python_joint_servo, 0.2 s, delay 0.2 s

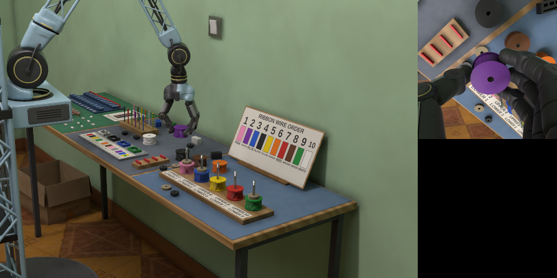R joints 12 29 -6 124 7 27 11, 567 -150 152, 1 0 -100, 84 -55 1, 47, tips 0 -32 176, 30 25 177, 0 38 179, -30 25 177. Torso joints 523. Base. Camera -384 -2140 821, 45 84 -31, 88 -47 1
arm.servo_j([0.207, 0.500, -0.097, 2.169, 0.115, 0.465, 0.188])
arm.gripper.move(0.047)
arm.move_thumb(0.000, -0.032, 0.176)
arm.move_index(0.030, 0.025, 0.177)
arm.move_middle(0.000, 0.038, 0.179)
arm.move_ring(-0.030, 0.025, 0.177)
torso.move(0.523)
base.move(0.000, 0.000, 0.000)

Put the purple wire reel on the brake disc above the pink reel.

arm.servo_j([0.405, 0.480, -0.108, 2.129, 0.094, 0.535, -0.009])
arm.gripper.move(0.032)
arm.move_thumb(0.000, -0.027, 0.175)
arm.move_middle(0.000, 0.023, 0.176)
arm.move_ring(-0.030, 0.026, 0.177)
